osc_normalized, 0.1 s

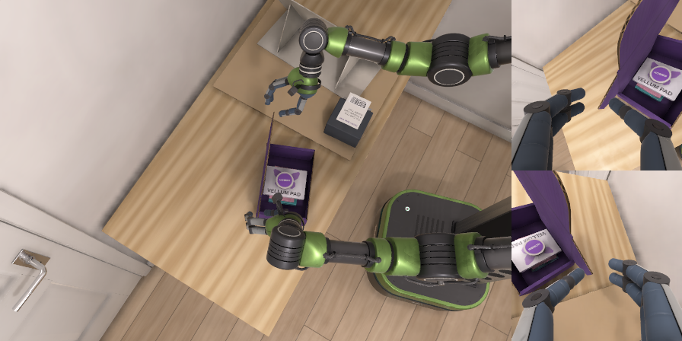R 780 -77 1034, 52 37 -77, 83 -42 37, 34, tips 0 -26 146, 12 25 147, -12 25 146. L 743 253 1034, 59 -24 -77, -72 -59 -36, 34, tips 0 26 145, 12 -25 146, -12 -25 146. Base. Camera 679 510 2144, 9 -32 -94, -96 -26 0

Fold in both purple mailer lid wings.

[-0.007, 0.037, -0.047, 0.000, -0.028, 0.000, 0.61, 0.000, 0.019, 0.000, 0.000, -0.015, 0.000, 0.000, -0.012, 0.000, 0.002, -0.023, -0.050, -0.001, -0.028, 0.000, 0.58, 0.000, -0.013, 0.000, 0.000, 0.014, 0.000, 0.000, 0.013, 0.000, 0.000, 0.000, 0.000]
